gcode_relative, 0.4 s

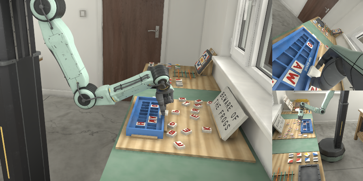R 549 236 90, 14 8 -99, -4 100 7, 16, tips 20 31 148, 21 79 150, 8 52 80, -13 49 71. Base. Camera 721 -967 614, -24 91 -33, 96 27 3

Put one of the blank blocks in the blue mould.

G91 G1 X-89.2 Y-4.6 Z-16.9 A1.8 B1.4 C4.9 S1.0
M100 (middle) 0.1 1.1 -3.6
M100 (ring) 0.0 1.1 -3.4
